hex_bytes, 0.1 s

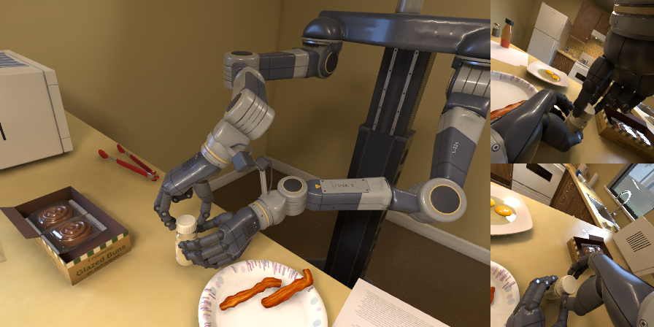R -92 366 452, 0 100 1, -98 0 -20, 39, tips 16 19 124, 23 73 125, 6 74 125, -9 41 58, -22 40 52. L -85 410 449, -92 38 8, 12 11 99, 36, tips 15 -21 124, 21 -73 125, 4 -72 125, -12 -66 122, -28 -68 109. Camera 1380, 3 46 89, 100 -6 0

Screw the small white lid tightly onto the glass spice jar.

8068057FE80B80F5A885A8008008008007F27FD8008008007F47F281A8007E680D802804803800800800C79800800800800800800800800800800800800800800800
